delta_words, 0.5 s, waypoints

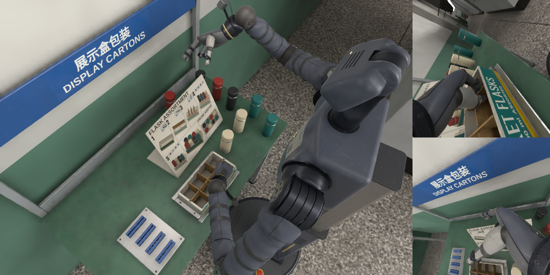R -9 675 757, -45 51 -73, -65 37 66, 96, tips 15 -12 123, 24 105 124, 6 106 125, -10 40 71, -21 37 69. L 109 1144 524, -25 90 35, -64 12 -76, 0, tips 14 -42 124, 22 -54 125, 7 -54 125, -10 -43 56, -22 -42 51. Base. Camera 2024, 3 85 53, 100 -4 0

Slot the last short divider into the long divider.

R right 13 down 11 away 11 close 19t500513501i500484501m500487500r500500496l500502491 L down 2 near 2 tipnear 1 open 1t504469483i498516493m498517490r500500500l500500500 B500500500
